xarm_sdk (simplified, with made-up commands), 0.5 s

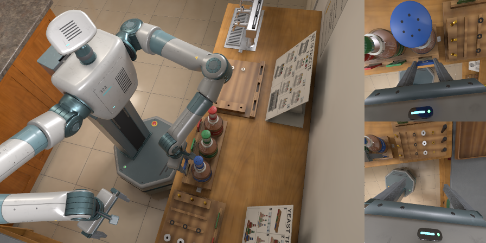R 427 -431 383, 0 0 -100, 0 -100 0, 128. L 479 -93 131, 9 2 -100, 26 -97 0, 56. Base. Camera 819 -334 1345, -34 31 -89, 84 52 -14
right.set_servo_cartesian([427.0, -431.0, 382.7, -179.9, 0.1, 0.1])
right.set_gripper_position(850)
left.set_servo_cartesian([478.7, -93.5, 130.7, 179.9, -5.5, 15.0])
left.set_gripper_position(374)
base.move(0.0, 0.0, 0.0)

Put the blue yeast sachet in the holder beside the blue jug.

right.set_servo_cartesian([427.1, -430.9, 382.6, -179.9, 0.1, 0.1])
left.set_servo_cartesian([477.5, -92.4, 104.3, 180.0, -5.5, 15.0])
left.set_gripper_position(367)
base.move(0.0, 0.2, 0.0)
